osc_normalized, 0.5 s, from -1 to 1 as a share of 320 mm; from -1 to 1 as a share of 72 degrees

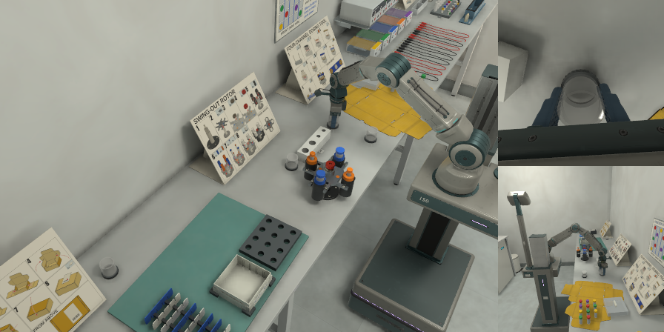R -94 -577 832, -1 -1 -100, -90 -44 1, 48. Base. Camera 1440 39 2083, -59 -42 -69, -57 82 -1

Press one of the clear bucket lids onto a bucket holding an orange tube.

[0.251, 0.061, 0.285, 0.002, 0.004, -0.059, 0.25, 0.000, 0.000, 0.000]
